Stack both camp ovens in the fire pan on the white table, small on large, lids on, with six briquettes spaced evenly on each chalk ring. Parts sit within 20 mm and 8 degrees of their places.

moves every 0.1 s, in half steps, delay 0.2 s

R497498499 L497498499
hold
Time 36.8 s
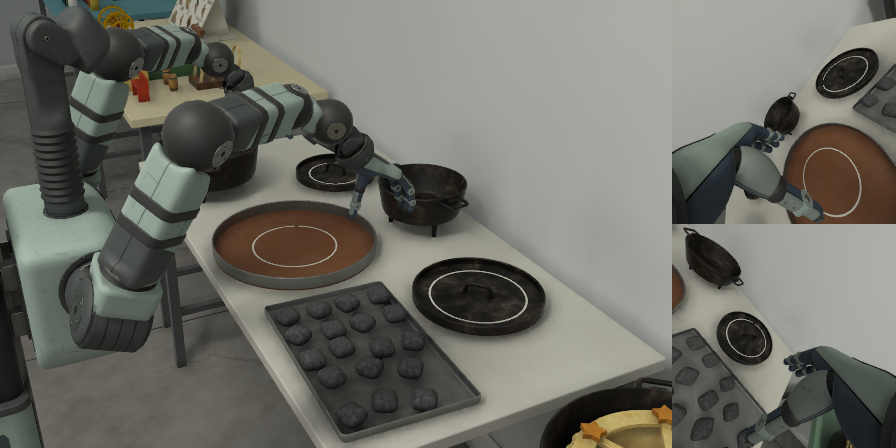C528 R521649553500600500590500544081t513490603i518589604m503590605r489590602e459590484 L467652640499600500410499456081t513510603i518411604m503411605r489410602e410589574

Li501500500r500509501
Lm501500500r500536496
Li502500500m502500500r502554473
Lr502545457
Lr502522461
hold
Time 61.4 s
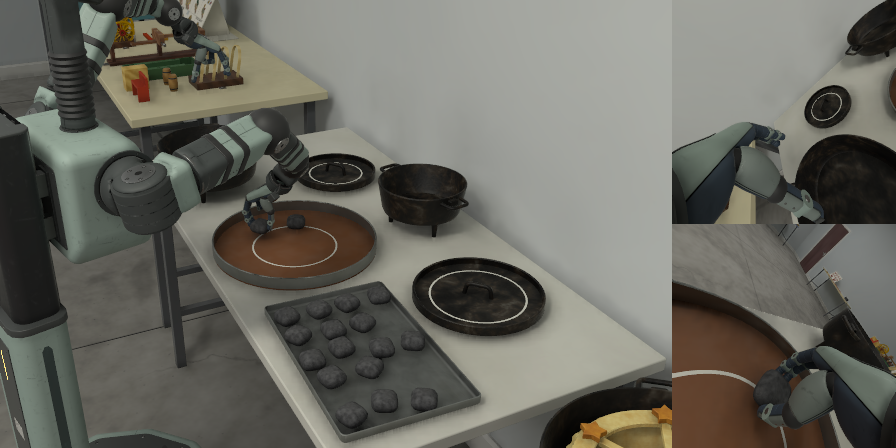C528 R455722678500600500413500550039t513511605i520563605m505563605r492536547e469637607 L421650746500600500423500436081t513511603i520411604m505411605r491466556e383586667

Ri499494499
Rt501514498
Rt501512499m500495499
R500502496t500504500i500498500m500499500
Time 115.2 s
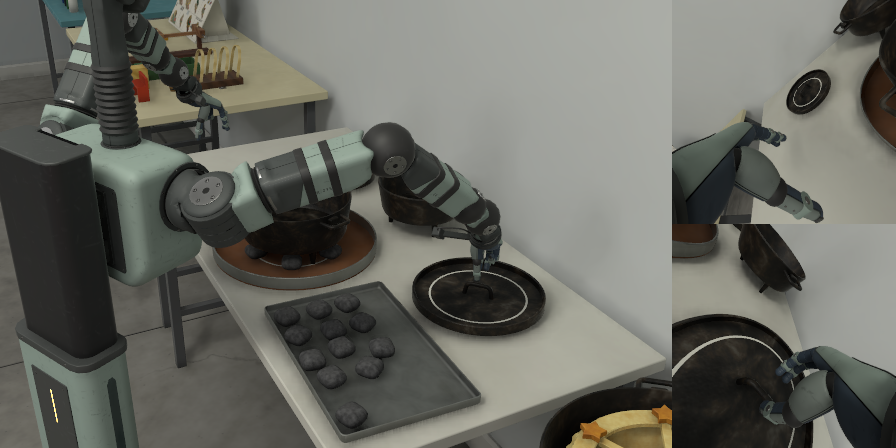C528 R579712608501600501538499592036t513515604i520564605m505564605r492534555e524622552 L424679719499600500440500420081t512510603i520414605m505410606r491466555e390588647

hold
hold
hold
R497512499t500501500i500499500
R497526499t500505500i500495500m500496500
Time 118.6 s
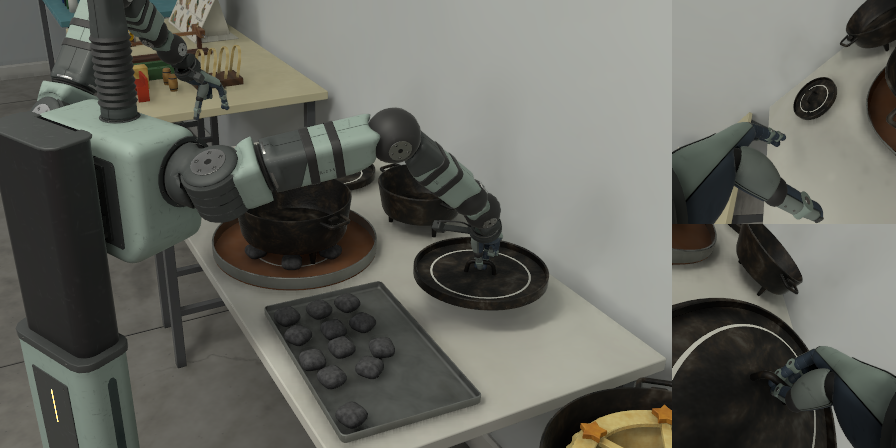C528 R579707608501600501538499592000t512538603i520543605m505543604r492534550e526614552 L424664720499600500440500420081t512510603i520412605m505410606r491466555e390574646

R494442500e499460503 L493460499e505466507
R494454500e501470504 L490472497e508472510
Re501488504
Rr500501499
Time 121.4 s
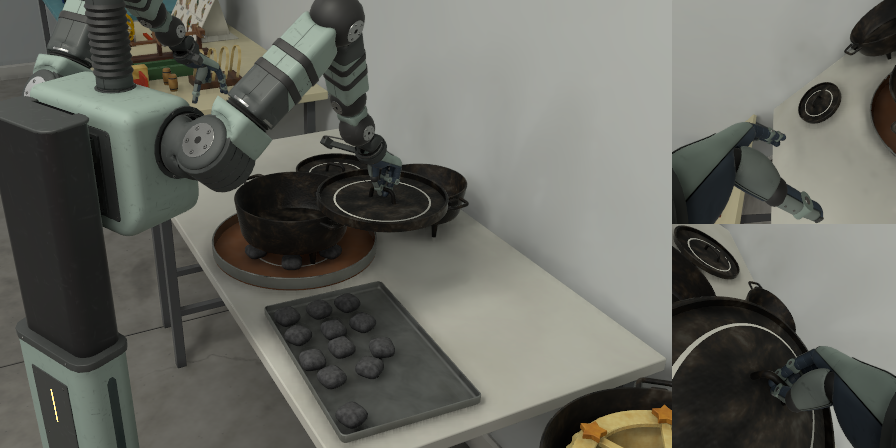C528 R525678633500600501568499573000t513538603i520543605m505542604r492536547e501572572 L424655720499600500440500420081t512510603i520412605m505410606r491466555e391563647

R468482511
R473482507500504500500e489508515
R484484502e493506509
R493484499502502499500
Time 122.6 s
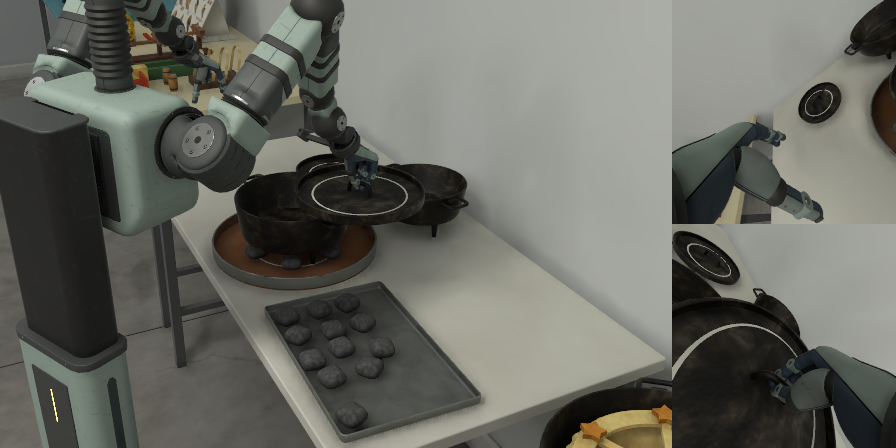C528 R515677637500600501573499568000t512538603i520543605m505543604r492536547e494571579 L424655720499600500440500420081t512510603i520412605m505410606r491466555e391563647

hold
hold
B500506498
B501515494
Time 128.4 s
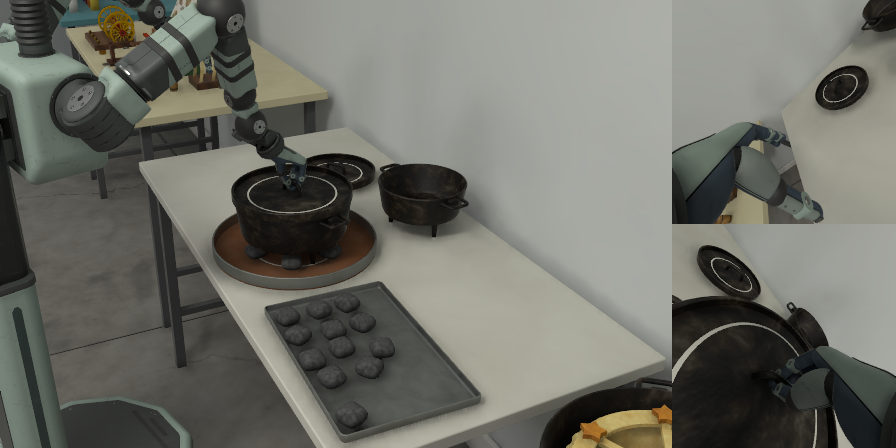C528 R476691665500600502586499552000t513539602i520542604m505541603r492537547e449581619 L406655766500600500423500436081t512510603i520412605m505410606r491466555e358563702

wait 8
R499510498t503523487i496487494m499490494
R499512498t501506498i499497499m500497499
Rt500499500i501500500m500501500
Rt500498500i501500500
Rt500498500i500501500m500501500
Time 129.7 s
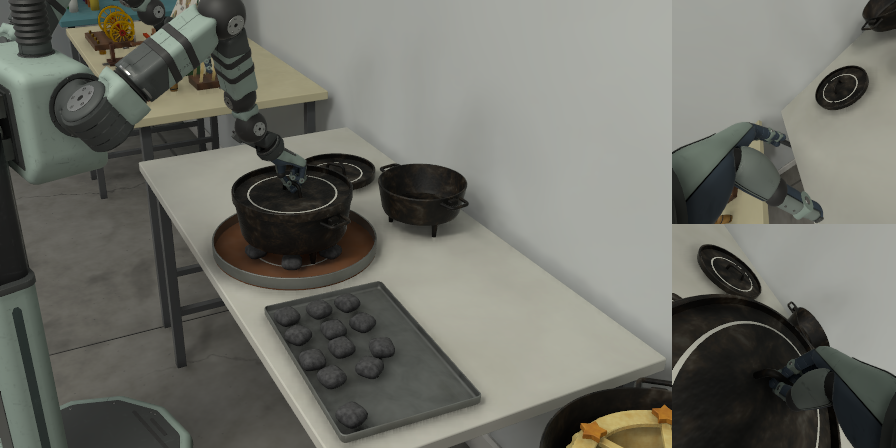C528 R476692665500600502586499552000t513540602i519543605m505541603r492537547e449582619 L406655765500600500423500436081t512510603i520412605m505410606r491466555e358563702

Ri500502500m500501500
Rt500497500i500505500m500504500
Rt500491501i500511500m500509501r500499503
Rt500486502i501516500m500512501r500498505
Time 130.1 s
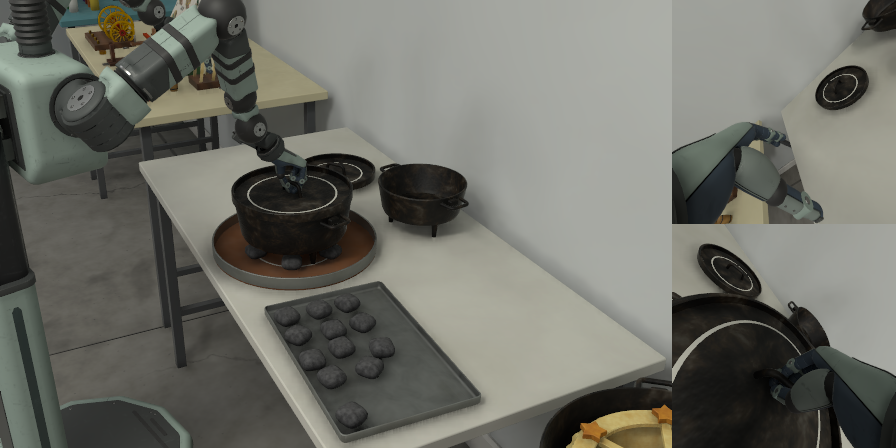C528 R476692665500600502586499552000t513537602i520544605m505543604r492537547e449582619 L406655765500600500423500436081t512510603i520412605m505410606r491466555e358563702

R499494498t500484502i500520499m500514501r500498505
R501468491t500484502i499521499m500513501r500498505
R504440479500504500500t500484501i499513500m500513501r500499504
R517430450502512499500t500486500i499507501m500512500
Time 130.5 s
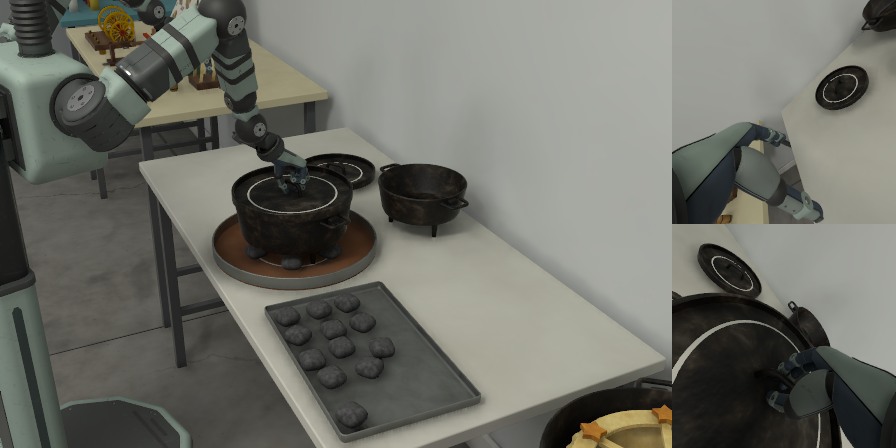C528 R476692665500600501586499552018t513526604i521559604m505555604r492535551e449582619 L406655766500600500423500436081t512510603i520412605m505410606r491466555e358563702

R525440423502520499500t500487499i500505501m500512500
R535464404500524500500t500488500i500507501m500512500
R538486396498526501500t500491500i500507501m500509500
R539498392500526500500
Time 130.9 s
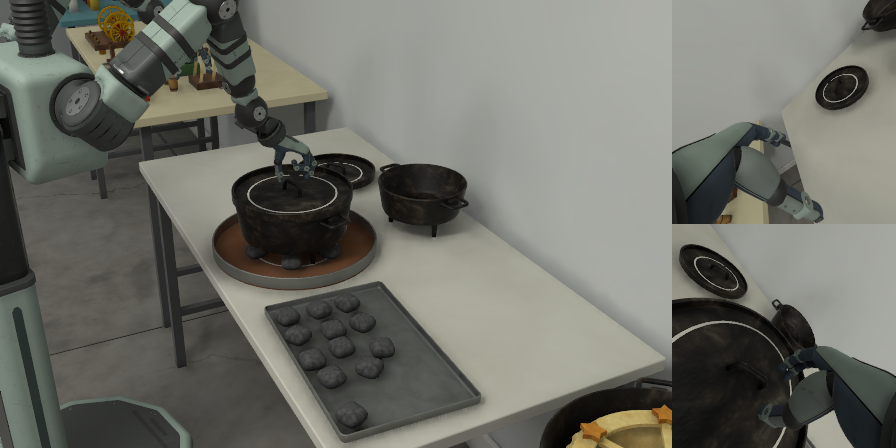C528 R479680656501600502589498545050t513508604i520573605m505570605r492534555e447572609 L406655766500600500423500436081t512510603i520412605m505410606r491466555e358563702

R537500393500526500500
R537504393500526500500m500501500
R537508394500526500500e521510433
R536518395498526501500e522518437
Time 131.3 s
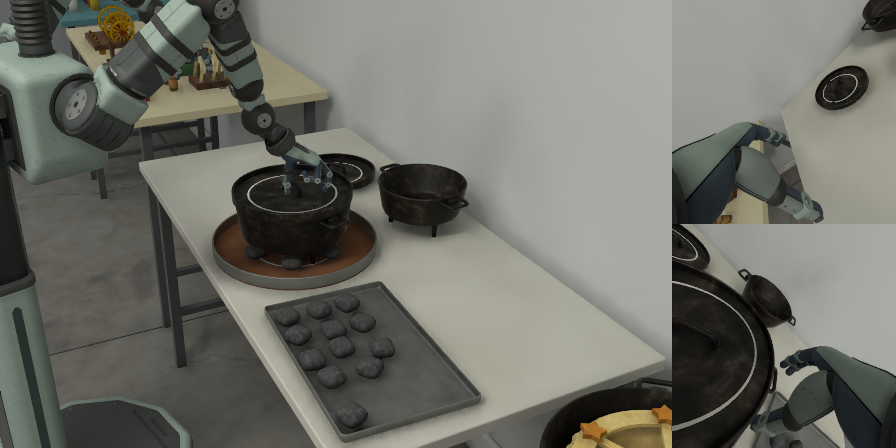C528 R487678634501600502596499527067t513500605i520580606m505579605r492534555e449569595 L407655765500600500423500436081t512510603i520412605m505410606r491466555e358563702

R536526395498526501500
R536534397499524498500
R536540402499524498500
R534544402500524500500
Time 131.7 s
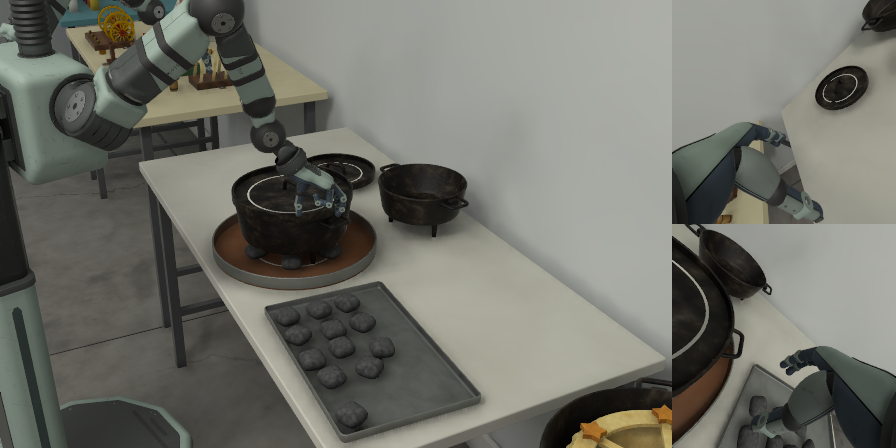C528 R495682612500600501600500509068t513499604i520580606m505579605r492534555e453572581 L406655765500600500423500436081t512510603i520412605m505410606r491466555e358563702

R532546403500524500500
R533548405500522500500
R533548405498522501500
R532548403498524501500
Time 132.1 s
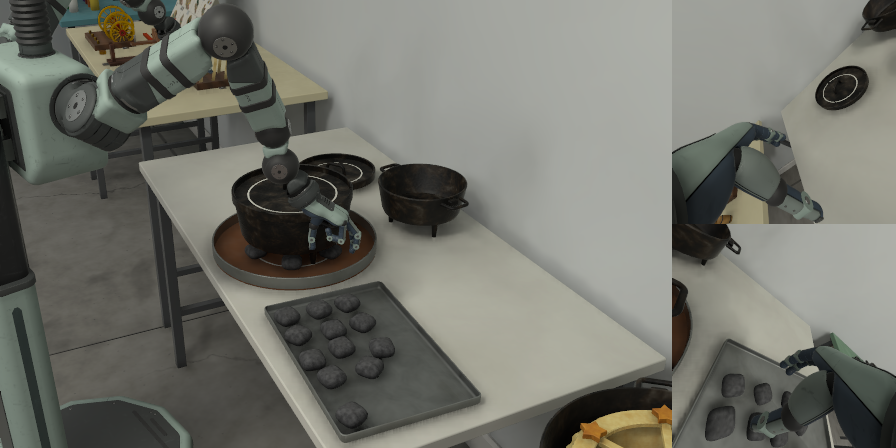C528 R503691591501600501600499491068t513499604i520580606m505579605r492534555e458579571 L407655765500600500423500436081t512510603i520412605m505410606r491466555e358563702

R532546403499524498500
R531546406499524498500
R531546406500522500500e511556463
R532546407500522500500e509558464
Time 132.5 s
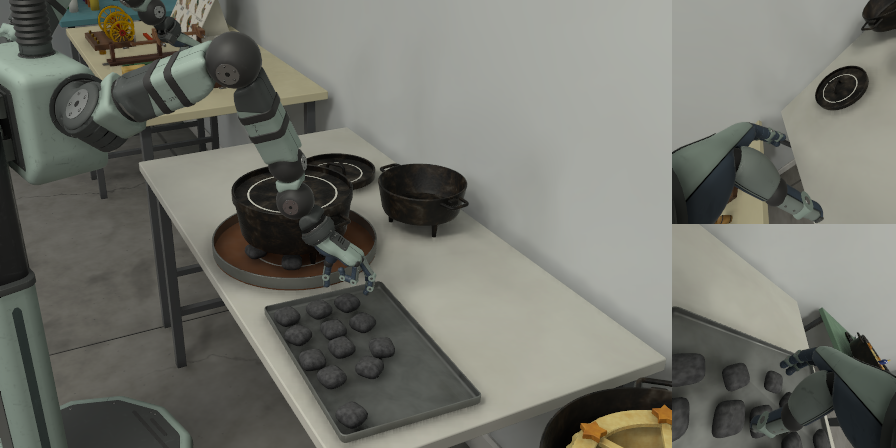C528 R511701571501600501597500474068t513499604i520580606m505579605r492534555e461589563 L407655765500600500423500436081t512510603i520412605m505410606r491466555e358563702

R531542410499522498500
R526536425499520498500
R518526443500514500500
R509512468500508500500
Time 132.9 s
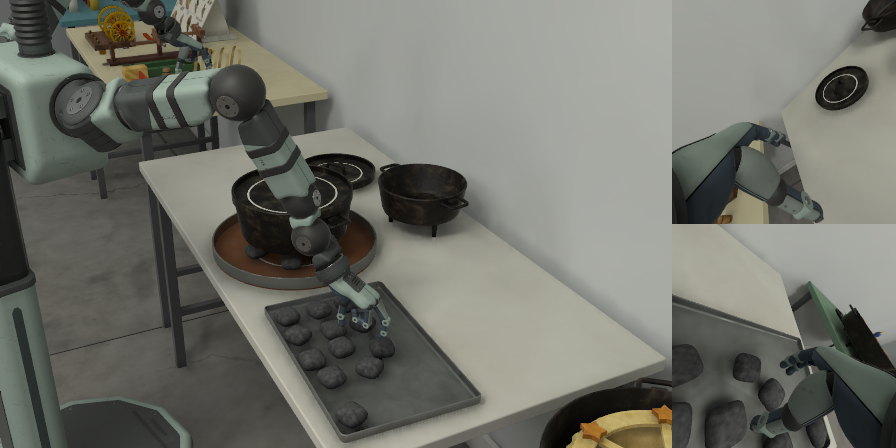C528 R518712551501600501591500459068t513499604i520580606m505579605r492534555e463601556 L407654765500600501423500436081t512510603i520412605m505410606r491466555e358563702

hold
hold
R496498501
hold
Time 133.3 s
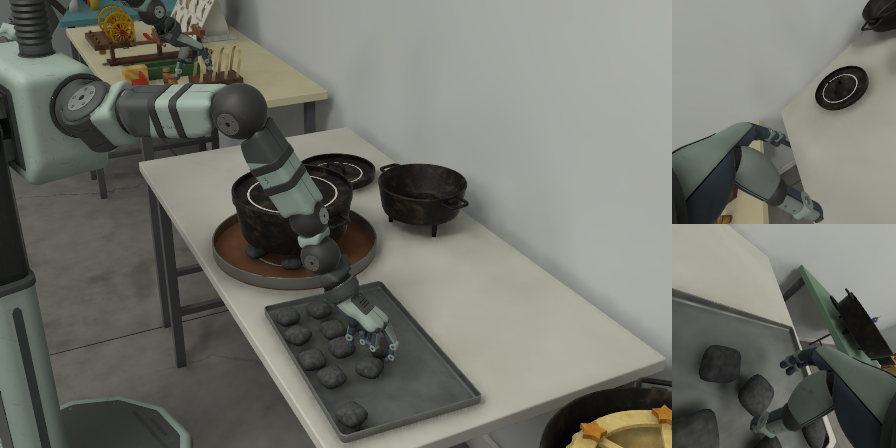C528 R521716543500600501588500453068t513499604i520580606m505579605r492534555e463606553 L407654765500600500423500436081t512510603i520412605m505410606r491466555e358563702

hold
R498510501t500502500m500498500
R498524501500502500500t500505500i500496500m500495500
R497534499t500509500i500493500m500491500
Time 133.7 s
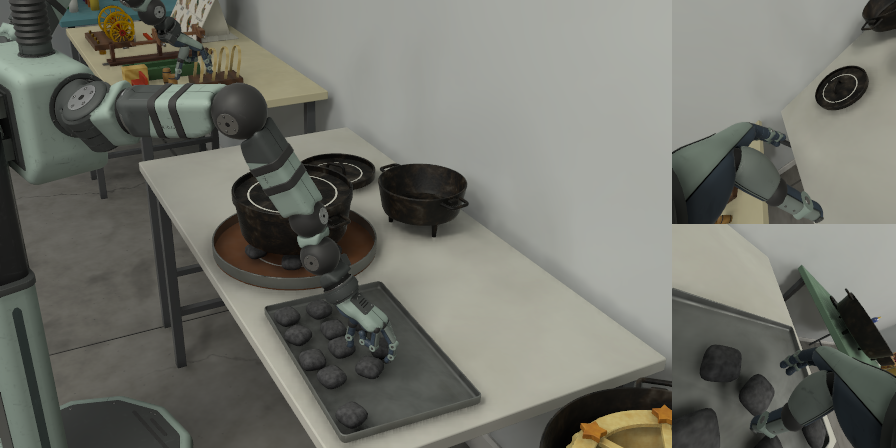C528 R520716543501600501588500453068t513499604i520580606m505579605r492534555e463606554 L407655765500600500423500436081t512510603i520412605m505410606r491466555e358563702

R498536501t500511500i500490500m500489500
R498530501t500512500i500490500m500489500
R498520501t500504500i500490500m500495500
R496508501t500503500i500496500m500496500
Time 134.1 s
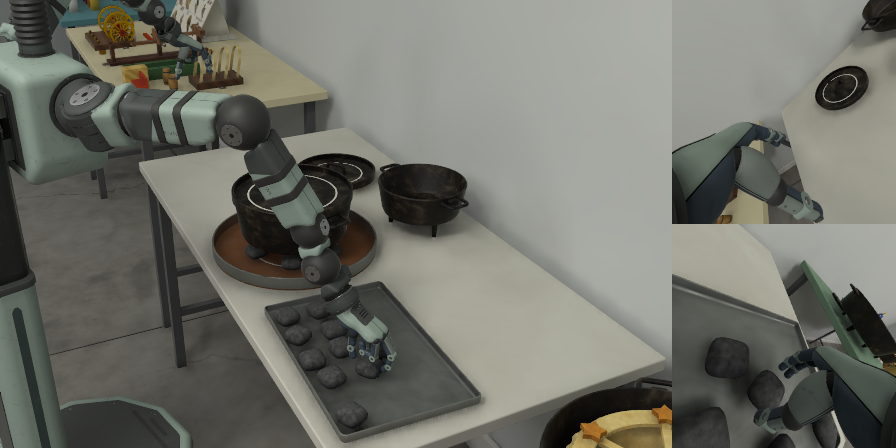C528 R520722544500600501588500452052t513507605i520573606m505571605r492534555e465612555 L407655765500600500423500436081t512510603i520412605m505410606r491466555e358563702

Rt500498500m501500500
Rt500507499i500497499m500497499
Rt501515498i500493499m500493499r500500498
Rt501521496i499490498m499490498
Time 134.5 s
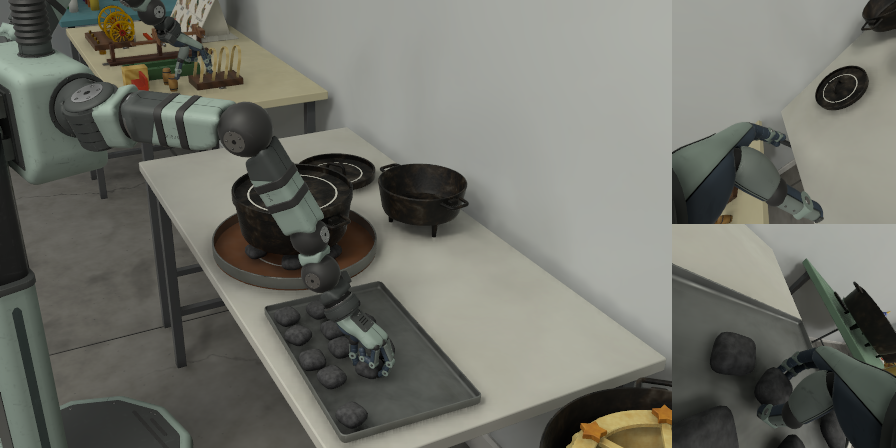C528 R520725544501600501588500452043t513511605i520567606m505566605r492534555e465615556 L406654765500600500423500436081t512510603i520412605m505410606r491466555e358563702

Rr500500497
Rt502521496i499489499m500489498
R497496499r500500498
R497474503r500500498
R494450511
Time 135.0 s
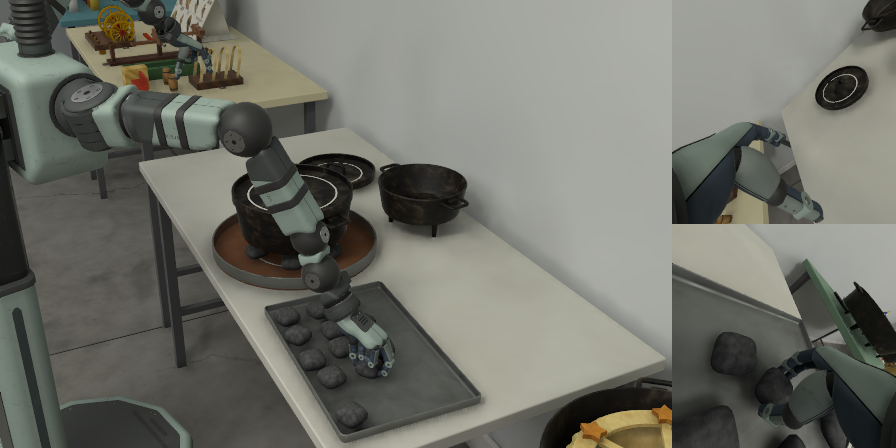C528 R521725544501600501588500452040t512513604i520565605m505565605r492534552e465615556 L406655765500600500423500436081t512510603i520412605m505410606r491466555e359563702

R487426533499498498500t502520496i499491498r500500498
R480416553499494498500t501518496m499491497r500500498
R476420574500492500500t501517497i499492498
R470432587500492500500m500492498r500501498
